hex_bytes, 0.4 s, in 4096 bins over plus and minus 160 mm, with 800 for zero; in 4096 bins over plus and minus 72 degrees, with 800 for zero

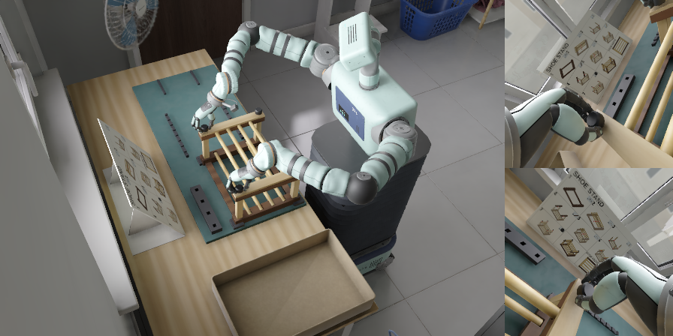R -155 1287 1273, 1 100 0, -94 1 -35, 20, tips 12 23 104, 18 54 105, 3 57 105. L -23 1285 993, 1 100 -1, 100 -1 9, 19, tips 13 -23 104, 17 -58 105, 3 -53 104. Base. Camera 1489, 1 76 64, 100 -1 0

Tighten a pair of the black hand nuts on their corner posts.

80180C80D800809D79EFE8008008008008008008008008007EA7F88017F47F3D7BF0F800800800800800800800800800800800800
